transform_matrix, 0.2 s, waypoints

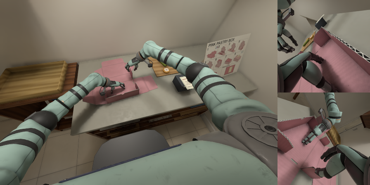R 598 -103 911, 22 4 -97, 4 100 5, 30, tips 13 20 104, 18 61 105, 3 63 105. L 512 27 812, 2 -4 -100, -26 97 -4, 81, tips 13 12 103, 18 -89 104, 4 -89 105. Base. Head -14 53. Camera 102 -17 1398, 51 -15 -85, -25 -97 2
right matrix: -0.974 0.041 0.223 0.598 0.051 0.998 0.038 -0.103 -0.221 0.049 -0.974 0.911; gripper: 0.030; thumb: 0.013 0.020 0.104; index: 0.018 0.061 0.105; middle: 0.003 0.063 0.105
left matrix: -0.966 -0.256 0.020 0.512 -0.257 0.966 -0.039 0.027 -0.009 -0.043 -0.999 0.812; gripper: 0.081; thumb: 0.013 0.012 0.103; index: 0.018 -0.089 0.104; middle: 0.004 -0.089 0.105
base: 0.000 0.000 0.000
head: -0.250 0.929

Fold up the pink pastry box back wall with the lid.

right matrix: -0.976 -0.060 0.209 0.612 -0.057 0.998 0.018 -0.103 -0.209 0.006 -0.978 0.910; gripper: 0.032; thumb: 0.012 0.017 0.105; index: 0.018 0.062 0.106; middle: 0.003 0.062 0.106
left matrix: -0.970 -0.244 0.004 0.510 -0.244 0.969 -0.019 0.028 0.001 -0.019 -1.000 0.795; thumb: 0.014 0.006 0.104; index: 0.017 -0.088 0.104; middle: 0.004 -0.093 0.106
head: -0.241 0.927
